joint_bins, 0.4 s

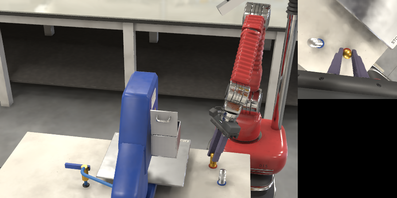R joints 9 -6 126 -16 49 58, 426 -125 51, 16 -24 -96, -84 -54 -1, 26. Camera 1869 -112 1135, -85 -16 -50, -18 98 0

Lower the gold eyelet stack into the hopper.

128 120 98 135 164 115 32
